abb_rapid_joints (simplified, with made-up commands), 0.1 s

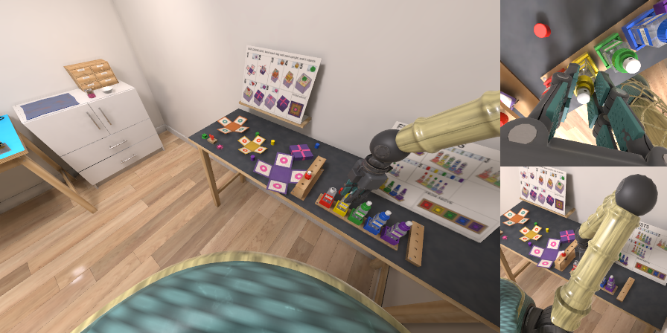R joints 154 27 8 133 -55 -35 -58, 535 -271 113, 1 0 -100, -98 -21 -1, 23. Torso joints 595. Camera 128 16 624, 67 14 -73, 21 -98 0
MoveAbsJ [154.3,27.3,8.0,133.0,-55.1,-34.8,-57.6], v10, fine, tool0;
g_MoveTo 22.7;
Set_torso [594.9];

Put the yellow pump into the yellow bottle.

MoveAbsJ [154.6,21.4,4.5,133.0,-47.2,-29.6,-37.0], v300, fine, tool0;
g_MoveTo 0.2;
